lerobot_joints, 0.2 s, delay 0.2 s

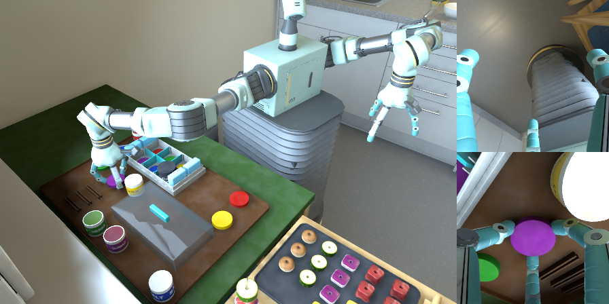R joints 120 60 73 90 46 97 66, -50 -708 797, 0 0 -100, 40 -92 0, 51, tips 0 -34 145, 29 17 145, -29 16 145. L joints 115 11 -89 88 -106 119 -51, 452 -12 946, 0 0 -100, 0 -100 0, 142, tips 0 82 147, 71 -41 147, -71 -41 147. Torso joints 163. Base. Camera 800 -913 1547, -60 48 -63, 64 77 -2
{"right_j1.pos": 119.7, "right_j2.pos": 60.0, "right_j3.pos": 73.5, "right_j4.pos": 90.1, "right_j5.pos": 46.3, "right_j6.pos": 96.7, "right_j7.pos": 66.2, "right_grip.pos": 36, "right_thumb_x.pos": 0.0, "right_thumb_y.pos": -33.8, "right_thumb_z.pos": 145.2, "right_index_x.pos": 29.4, "right_index_y.pos": 17.0, "right_index_z.pos": 145.0, "right_middle_x.pos": -28.9, "right_middle_y.pos": 16.3, "right_middle_z.pos": 145.0, "left_j1.pos": 114.7, "left_j2.pos": 10.8, "left_j3.pos": -88.7, "left_j4.pos": 88.4, "left_j5.pos": -106.0, "left_j6.pos": 118.7, "left_j7.pos": -50.9, "left_grip.pos": 100, "left_thumb_x.pos": 0.0, "left_thumb_y.pos": 82.0, "left_thumb_z.pos": 146.6, "left_index_x.pos": 71.1, "left_index_y.pos": -41.0, "left_index_z.pos": 146.5, "left_middle_x.pos": -71.1, "left_middle_y.pos": -41.0, "left_middle_z.pos": 146.5, "t1.pos": 162.6, "forward.pos": 0.0, "left.pos": 0.0, "turn_left.pos": 0.0}

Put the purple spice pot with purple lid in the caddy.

{"right_j1.pos": 121.3, "right_j2.pos": 59.4, "right_j3.pos": 70.4, "right_j4.pos": 89.7, "right_j5.pos": 44.2, "right_j6.pos": 99.2, "right_j7.pos": 65.4, "right_grip.pos": 26, "right_thumb_x.pos": 0.0, "right_thumb_y.pos": 4.5, "right_thumb_z.pos": 124.8, "right_index_x.pos": -15.0, "right_index_y.pos": -9.0, "right_index_z.pos": 112.5, "right_middle_x.pos": 15.0, "right_middle_y.pos": -9.2, "right_middle_z.pos": 112.5, "left_j1.pos": 114.7, "left_j2.pos": 10.8, "left_j3.pos": -88.7, "left_j4.pos": 88.4, "left_j5.pos": -106.0, "left_j6.pos": 118.7, "left_j7.pos": -50.9, "left_grip.pos": 100, "left_thumb_x.pos": 0.0, "left_thumb_y.pos": 82.0, "left_thumb_z.pos": 146.6, "left_index_x.pos": 71.1, "left_index_y.pos": -41.0, "left_index_z.pos": 146.5, "left_middle_x.pos": -71.1, "left_middle_y.pos": -41.0, "left_middle_z.pos": 146.5, "t1.pos": 162.6, "forward.pos": -0.1, "left.pos": 0.1, "turn_left.pos": 0.0}
